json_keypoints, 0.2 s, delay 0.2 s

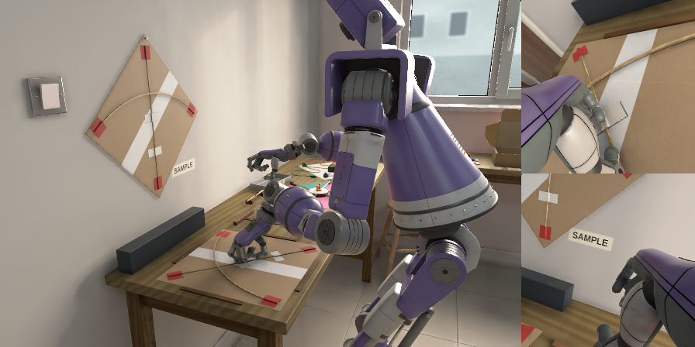R 518 -140 167, 32 47 -82, 91 8 41, 29, tips 15 16 107, 16 78 107, 6 44 74, -10 40 66. L 379 169 0, -5 -7 -100, -66 -74 8, 22, tips 17 -21 107, 17 -71 104, 7 -44 74, -10 -41 66. Base. Camera -157 1078 561, 46 -85 -27, -88 -47 -2
{"right": {"points": [478.8, -196.1, 265.5, 495.2, -142.1, 156.7, 540.0, -137.9, 176.7], "thumb": [15.5, 16.4, 106.7], "index": [16.0, 77.6, 107.4], "middle": [6.2, 43.7, 74.4], "ring": [-10.2, 40.4, 66.1]}, "left": {"points": [385.1, 176.8, 119.2, 365.2, 152.9, 1.5, 393.0, 184.2, -2.1], "thumb": [16.7, -20.6, 106.7], "index": [17.2, -71.3, 103.7], "middle": [6.6, -43.9, 74.0], "ring": [-9.7, -40.6, 65.7]}, "base": [0.0, 0.0, 0.000]}

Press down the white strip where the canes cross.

{"right": {"points": [480.2, -196.1, 265.2, 496.4, -142.2, 156.4, 541.3, -138.0, 176.4], "thumb": [15.5, 16.4, 107.2], "index": [15.9, 77.8, 107.4], "middle": [6.2, 43.5, 75.0], "ring": [-9.4, 39.9, 66.2]}, "left": {"points": [385.2, 175.4, 118.9, 362.3, 150.1, 1.9, 391.1, 182.0, -2.7], "thumb": [16.3, -20.9, 106.2], "index": [17.1, -72.7, 107.3], "middle": [6.6, -43.9, 74.2], "ring": [-9.7, -40.6, 65.8]}, "base": [0.2, -0.1, -0.001]}
